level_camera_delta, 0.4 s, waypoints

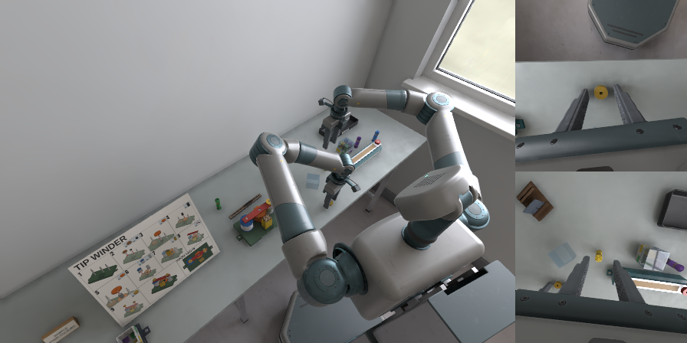R 331 905 912, 0 100 0, 78 0 63, 48. L 326 1059 686, 0 100 0, -69 -1 -72, 52. Base. Camera 1077, -1 77 63, 100 1 0

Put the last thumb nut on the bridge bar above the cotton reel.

R500500500 L500504500500500500468 B500500500
